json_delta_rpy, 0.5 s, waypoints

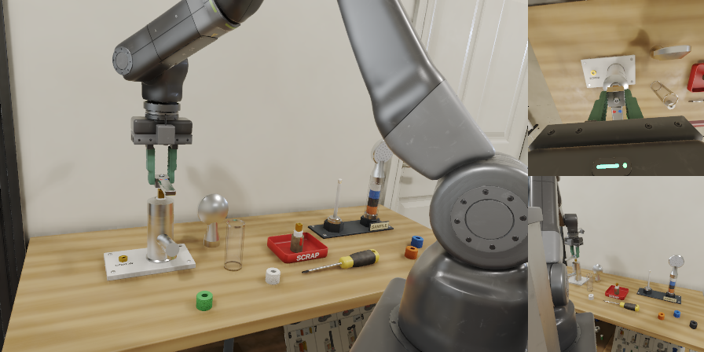R 640 -45 190, 1 -1 -100, -55 -84 0, 28. Base. Camera 91 495 415, 48 -84 -26, -85 -51 8

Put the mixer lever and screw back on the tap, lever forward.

{"arm": {"position": {"x": 1.7, "y": 1.0, "z": -12.0}, "grip": 0.00}, "base": {"forward": 0.2, "left": 0.0, "turn_left": 0.0}}
